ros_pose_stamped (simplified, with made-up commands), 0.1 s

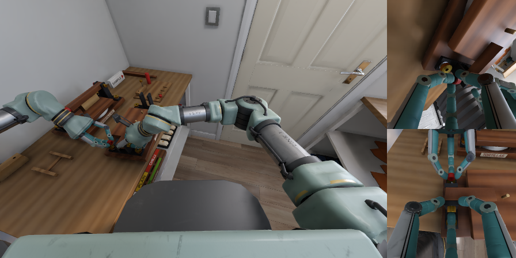R 405 268 106, 12 71 -69, 79 -49 -37, 33, tips 0 -24 147, 21 12 146, -22 12 147. L 422 369 84, -10 -58 -81, 81 -52 27, 9, tips 0 17 146, 3 0 139, -14 -9 146. Base. Camera 103 1 551, 64 -1 -77, -1 -100 0
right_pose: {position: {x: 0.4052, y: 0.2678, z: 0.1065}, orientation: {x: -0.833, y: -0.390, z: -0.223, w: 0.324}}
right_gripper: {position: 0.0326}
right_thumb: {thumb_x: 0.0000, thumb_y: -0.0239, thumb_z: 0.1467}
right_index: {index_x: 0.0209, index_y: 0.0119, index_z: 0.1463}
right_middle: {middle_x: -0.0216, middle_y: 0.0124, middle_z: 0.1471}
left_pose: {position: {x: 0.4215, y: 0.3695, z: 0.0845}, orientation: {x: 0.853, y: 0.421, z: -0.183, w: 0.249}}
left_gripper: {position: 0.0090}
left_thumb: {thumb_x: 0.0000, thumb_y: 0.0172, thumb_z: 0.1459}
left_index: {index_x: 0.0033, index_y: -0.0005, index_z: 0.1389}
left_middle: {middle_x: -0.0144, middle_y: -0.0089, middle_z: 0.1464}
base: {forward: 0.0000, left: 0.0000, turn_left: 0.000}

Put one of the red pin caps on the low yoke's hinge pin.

right_pose: {position: {x: 0.4056, y: 0.2693, z: 0.1063}, orientation: {x: -0.832, y: -0.389, z: -0.224, w: 0.325}}
right_gripper: {position: 0.0303}
right_thumb: {thumb_x: 0.0000, thumb_y: -0.0247, thumb_z: 0.1466}
right_index: {index_x: 0.0214, index_y: 0.0121, index_z: 0.1464}
right_middle: {middle_x: -0.0188, middle_y: 0.0106, middle_z: 0.1460}
left_pose: {position: {x: 0.4211, y: 0.3687, z: 0.0841}, orientation: {x: 0.852, y: 0.423, z: -0.183, w: 0.250}}
left_gripper: {position: 0.0000}
left_thumb: {thumb_x: 0.0000, thumb_y: 0.0056, thumb_z: 0.1402}
left_index: {index_x: 0.0028, index_y: 0.0002, index_z: 0.1385}
left_middle: {middle_x: -0.0028, middle_y: 0.0046, middle_z: 0.1383}
base: {forward: -0.0001, left: 0.0000, turn_left: 0.000}
